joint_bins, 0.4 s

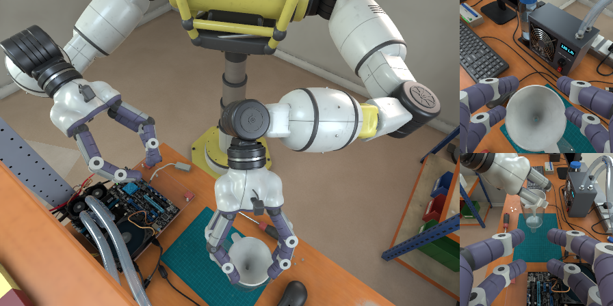R joints 54 34 -29 110 -103 79 -98, 766 -128 296, 38 72 -59, 88 -47 0, 36, tips 29 -31 234, 29 31 234, -29 30 234, -29 -31 235. L joints 81 24 -75 95 -143 95 -12, 924 174 197, 68 19 -71, 28 -96 0, 61, tips 29 46 233, 29 -41 232, -29 -67 234, -29 65 234. Torso joints 544. Camera 1070 128 842, -57 -7 -82, -16 99 3

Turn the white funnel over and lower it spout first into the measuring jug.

128 128 128 128 128 128 128 46 128 128 128 128 128 128 128 128 128 128 128 128 126 128 127 128 127 127 129 77 128 128 128 128 128 128 128 128 128 128 128 128 128
